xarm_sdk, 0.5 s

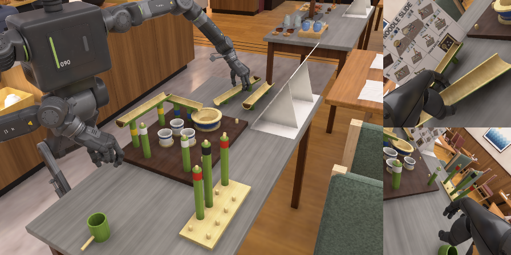R 418 -126 181, 0 0 -100, 65 76 0, 37, tips 15 21 125, 24 72 126, 6 73 125, -10 41 66, -22 39 59. L 229 725 48, 0 7 -100, -100 3 0, 43, tips 15 -17 125, 24 -74 125, 6 -74 125, -10 -40 64, -21 -39 57. Base. Camera 1198 -459 801, -63 55 -54, 69 72 -6
right.set_servo_cartesian([417.8, -126.4, 180.8, 179.9, 0.1, 139.5])
right.set_gripper_position(323)
right.move_thumb(14.9, 20.9, 124.6)
right.move_index(24.2, 72.4, 126.0)
right.move_middle(6.3, 72.6, 125.3)
right.move_ring(-9.8, 40.6, 65.9)
right.move_little(-21.7, 39.2, 59.5)
left.set_servo_cartesian([228.7, 724.8, 48.1, -179.9, 4.2, -91.6])
left.set_gripper_position(377)
left.move_thumb(15.4, -16.9, 124.6)
left.move_index(23.9, -74.5, 125.4)
left.move_middle(6.0, -74.4, 125.4)
left.move_ring(-10.0, -40.2, 63.5)
left.move_little(-21.2, -38.9, 57.4)
base.move(0.0, 0.0, 0.0)

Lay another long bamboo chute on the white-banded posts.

right.move_thumb(15.0, 21.2, 124.7)
right.move_index(24.2, 72.4, 125.9)
right.move_middle(6.3, 72.6, 125.2)
right.move_ring(-9.8, 40.6, 66.0)
right.move_little(-21.3, 39.2, 59.1)
left.set_servo_cartesian([234.1, 690.3, 108.4, -179.9, 4.3, -91.6])
left.set_gripper_position(244)
left.move_thumb(16.1, -29.1, 122.6)
left.move_index(22.9, -68.5, 124.4)
left.move_middle(6.0, -66.4, 123.4)
left.move_ring(-9.9, -41.2, 58.1)
left.move_little(-20.8, -39.7, 52.9)
base.move(0.1, 0.0, 0.0)
